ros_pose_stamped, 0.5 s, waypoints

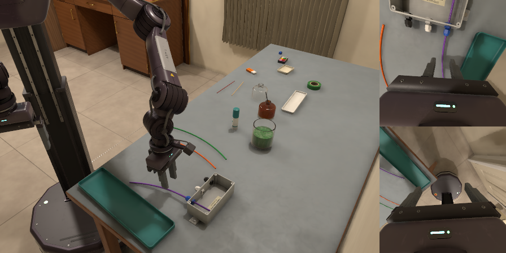R 443 22 250, 0 0 -100, 0 -100 0, 110. L 492 384 67, 7 7 -100, 68 -74 0, 35. Camera 1108 278 751, -76 22 -61, 29 96 -2
right_pose: {position: {x: 0.4431, y: 0.0225, z: 0.2505}, orientation: {x: 1.000, y: 0.000, z: -0.001, w: 0.001}}
right_gripper: {position: 0.1100}
left_pose: {position: {x: 0.4919, y: 0.3836, z: 0.0675}, orientation: {x: -0.931, y: -0.363, z: -0.044, w: 0.018}}
left_gripper: {position: 0.0350}

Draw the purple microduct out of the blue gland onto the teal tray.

right_pose: {position: {x: 0.4431, y: 0.0225, z: 0.2503}, orientation: {x: 1.000, y: 0.000, z: 0.000, w: 0.000}}
left_pose: {position: {x: 0.4953, y: 0.3873, z: 0.0289}, orientation: {x: -0.933, y: -0.355, z: -0.045, w: 0.019}}
left_gripper: {position: 0.0250}
